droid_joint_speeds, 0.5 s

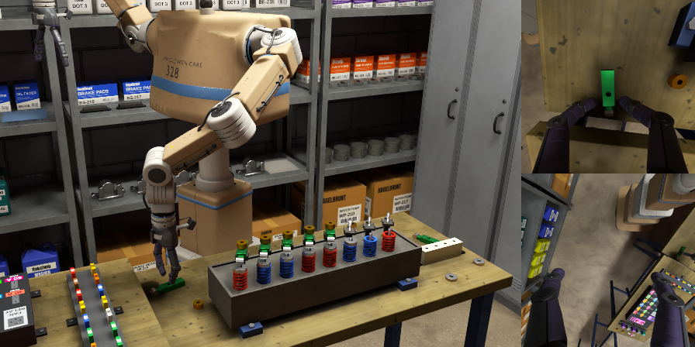R joints -12 146 32 111 -72 53 52, 312 -356 1333, 0 0 -100, 0 100 0, 126, tips 0 -74 146, 0 74 147. L joints 64 15 -104 64 -60 -15 34, 384 191 845, 0 0 -100, 24 97 0, 32, tips 0 25 146, 0 -24 146. Torso joints 673. Base. Camera 1167 1137 1582, -73 -59 -35, -63 78 0

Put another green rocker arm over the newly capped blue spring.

[0.00, 0.00, 0.00, 0.00, 0.00, 0.00, 0.00, 0.00, 0.000, 0.000, 0.000, 0.000, 0.000, 0.000, -0.04, -0.02, -0.02, -0.09, 0.05, 0.01, -0.05, 0.75, 0.000, 0.000, 0.000, 0.000, 0.000, 0.000, 0.000, 0.000, 0.000, 0.000]
